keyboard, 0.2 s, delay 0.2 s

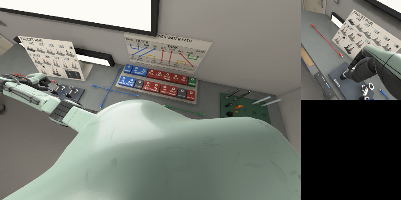R -743 615 371, -15 99 -1, -15 -2 99, 0, tips 20 44 149, 22 71 150, 8 54 76, -13 51 67. Base. Camera 1641, 0 91 41, 100 0 0

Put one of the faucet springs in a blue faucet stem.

> f5
